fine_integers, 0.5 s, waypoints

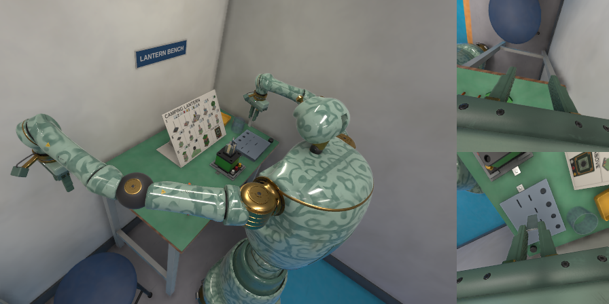R 523 -267 239, 0 1 -100, 100 3 0, 18. L 521 613 255, 0 0 -100, 97 25 0, 54. Base. Camera -92 611 923, 46 -57 -67, -63 -75 20
52325,-26742,23860,-21803,-22479,-142,1807,52102,61296,25528,19217,24819,-45,5432,0,0,0

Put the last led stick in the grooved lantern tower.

50981,-19742,24632,-12717,-28567,38,1417,52082,61311,25545,19215,24817,-49,5432,2,-10,-1
